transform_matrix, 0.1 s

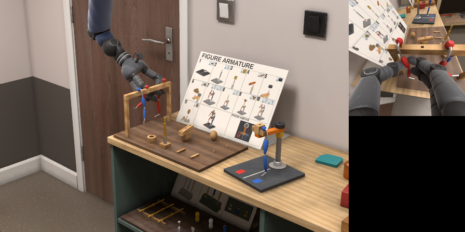R 807 -331 137, 8 -80 -59, -98 4 -18, 10, tips 0 -18 174, 15 9 177, -15 20 178. Base. Camera -821 -1634 825, 75 56 -35, 60 -80 -1
matrix: -0.163 -0.984 0.076 0.807 -0.598 0.038 -0.800 -0.331 0.784 -0.176 -0.595 0.137; gripper: 0.010; thumb: 0.000 -0.018 0.174; index: 0.015 0.009 0.177; middle: -0.015 0.020 0.178
base: 0.000 0.000 0.000

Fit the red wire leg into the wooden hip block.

matrix: -0.163 -0.984 0.075 0.807 -0.606 0.040 -0.795 -0.326 0.779 -0.175 -0.603 0.147; gripper: 0.000; thumb: 0.000 -0.010 0.170; index: 0.015 -0.004 0.171; middle: -0.015 0.021 0.178
